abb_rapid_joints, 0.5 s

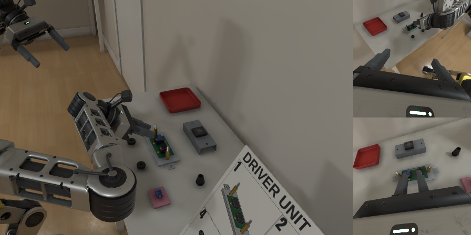R joints 80 59 -82 133 -148 97 92, 473 -261 887, 74 -31 -60, -39 -92 0, 24. L joints 73 43 -33 125 -82 84 6, 370 65 1049, 27 -73 -63, -95 -31 -5, 110. Torso joints 275. Camera 35 -808 1450, 57 56 -59, 71 -70 2
T_ROB_R: MoveAbsJ [79.5,58.8,-82.3,132.9,-148.2,96.9,91.6], vmax, fine, tool0;
T_ROB_R: g_MoveTo 23.6;
T_ROB_L: MoveAbsJ [73.0,43.0,-33.3,125.0,-82.3,83.6,5.7], vmax, fine, tool0;
T_ROB_L: g_MoveTo 110.0;
Set_torso [274.5];

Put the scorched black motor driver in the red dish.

T_ROB_R: MoveAbsJ [79.9,61.4,-84.8,129.9,-149.4,91.1,90.4], vmax, fine, tool0;
T_ROB_R: g_MoveTo 22.7;
